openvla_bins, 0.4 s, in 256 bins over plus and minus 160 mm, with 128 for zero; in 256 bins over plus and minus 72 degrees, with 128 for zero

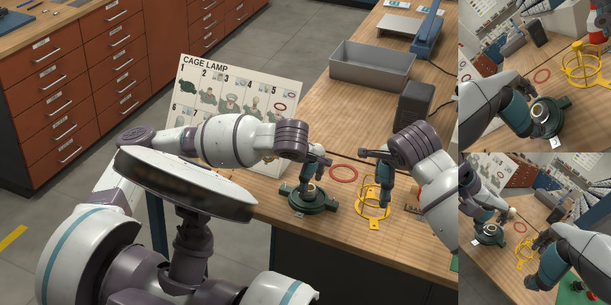R 384 91 1291, 0 80 60, 23 -59 78, 68, tips 21 14 153, 34 102 155, 9 102 155. L 225 86 1466, 1 79 61, -46 54 -70, 69, tips 21 -13 153, 34 -102 155, 9 -102 154. Base. Camera 1021, -1 -80 -60

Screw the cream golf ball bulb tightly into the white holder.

109 97 189 128 133 132 145 128 128 128 128 128 128 128 128 128 82 99 131 128 128 128 174 128 131 128 128 125 128 128 125 128 128 128 128
